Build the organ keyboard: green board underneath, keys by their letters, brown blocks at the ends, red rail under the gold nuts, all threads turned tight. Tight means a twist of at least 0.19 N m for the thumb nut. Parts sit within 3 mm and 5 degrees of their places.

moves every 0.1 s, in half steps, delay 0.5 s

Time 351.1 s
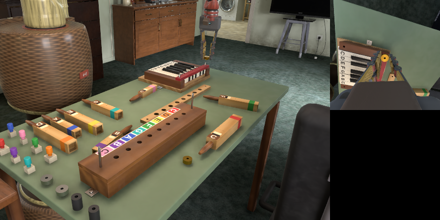C527 R549591583500600500594500467023e465458568

R488504482
R491508485
R495510491
R497512497
R498514499
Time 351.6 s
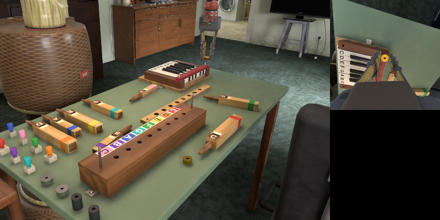C527 R548591582500600500594500467023e465458567

R496512498
R496508498501498498500
R498502499
hold
hold
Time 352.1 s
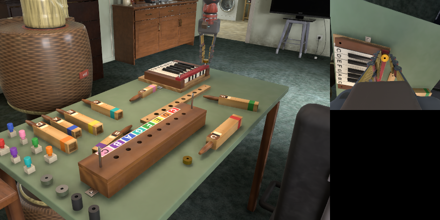C527 R547595580500600500594500467023e465458566

R496502498500550500490
R496502498500600500500
R496500498500626500500
R496500498501628498500
R494500498501628498500
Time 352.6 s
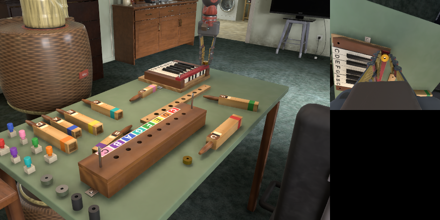C527 R547596580500600500595500468023e466460566

R494500498503630499500
R494500498503630499500
R494500498502630501500
R494500500502628501500
R494500500502628501500
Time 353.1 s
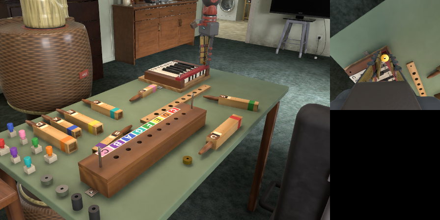C527 R547596580500600500526500403023e466460566

R494500500501628498500
R496500500501630498500
R496500500503630499500
R496500500503630499500
R496500500503628499500
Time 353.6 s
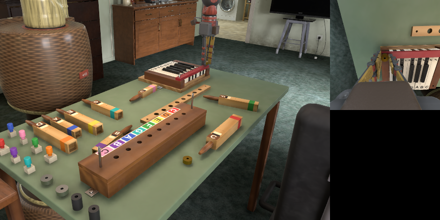C527 R547596580500600500433500426023e466460566

R496500500502628501500
R497500501502630501500
R497500501500622500510
R496500500500580500500
hold
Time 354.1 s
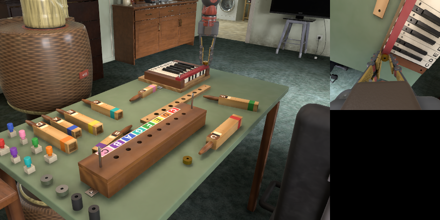C527 R547596580500600500407500538023e466459566

R496500500
Re500516500
R498494499501500498500
R496494498501494498500
R496494498500454500500
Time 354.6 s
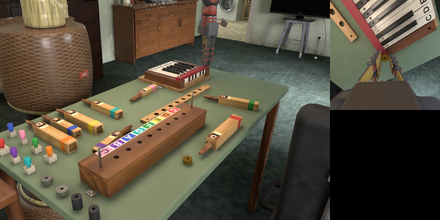C527 R547597580500600500462500592025e466460567

R496496498500410500500
R498496499500384500500
R496496498500380500500
R496494498498378499500
R497494497498378499500
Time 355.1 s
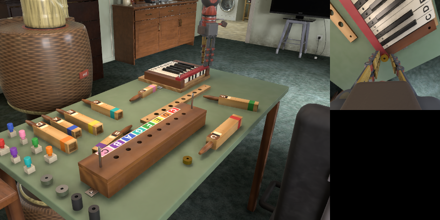C527 R546597580500600500459500591033e465460567

R497494497498378499500
R497496497499378502500
R497496497499378502500
R499496497500378500500
R498494499500380500500
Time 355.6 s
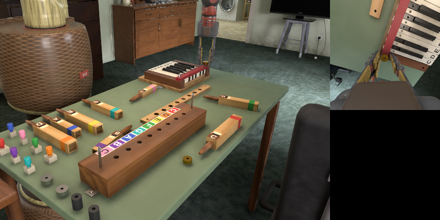C527 R546597580500600500400500504033e465460566

R498494499498380499500
R498496499498378499500
R499496497498378499500
R499496497500378500500
R501494498500378500500
